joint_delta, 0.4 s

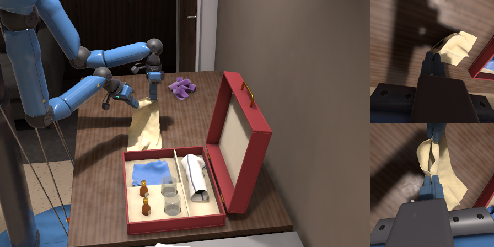R joints -45 -5 105 -13 -64 -4, 436 78 163, 57 28 -77, 69 -67 26, 2. L joints -6 17 88 9 -107 13, 520 133 165, -6 -14 -99, 8 -99 14, 2. Torso joints 813. Base. Camera 359 -1693 1172, 14 84 -53, 99 -16 1

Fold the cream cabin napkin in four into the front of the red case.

R585471587608464338503 L495490568544471692498
